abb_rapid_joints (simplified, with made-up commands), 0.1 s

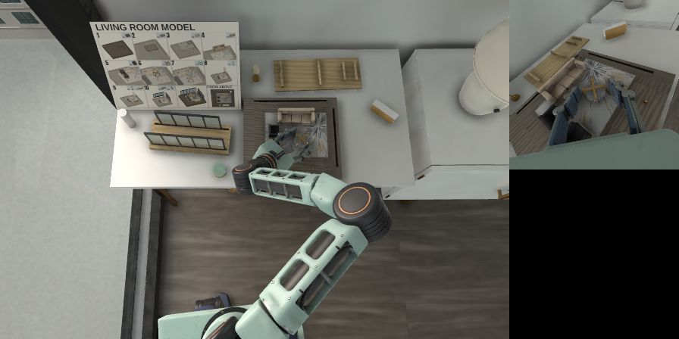R joints 55 83 48 114 27 -83 135, 555 -248 60, 51 -65 -56, -78 -62 1, 66. Torso joints 458. Base. Camera 172 -62 1172, 27 -3 -96, -12 -99 0
MoveAbsJ [54.6,83.3,48.0,114.3,27.4,-83.2,135.2], v10, fine, tool0;
g_MoveTo 65.7;
Set_torso [457.6];
Set_base [0.0,0.0,0.0];

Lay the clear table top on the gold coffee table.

MoveAbsJ [54.8,82.7,48.4,115.0,27.8,-83.5,135.1], v30, fine, tool0;
Set_base [0.0,-0.1,0.0];
